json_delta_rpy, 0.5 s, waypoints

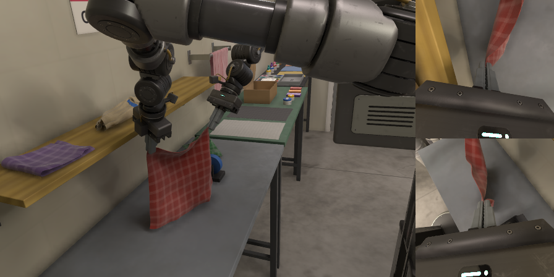R 522 -144 274, 32 58 -75, 93 -36 13, 2. L 611 94 288, 34 -22 -91, -86 33 -40, 2. Base. Camera 128 759 637, 38 -84 -38, -92 -38 -8

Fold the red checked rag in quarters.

{"right": {"position": {"x": -32.9, "y": 12.7, "z": -32.9}, "rotation": {"roll": 2.1, "pitch": 3.5, "yaw": 0.2}, "grip": 0.00}, "left": {"position": {"x": -32.9, "y": 13.1, "z": -33.2}, "rotation": {"roll": 1.6, "pitch": 4.1, "yaw": 0.0}, "grip": 0.00}}
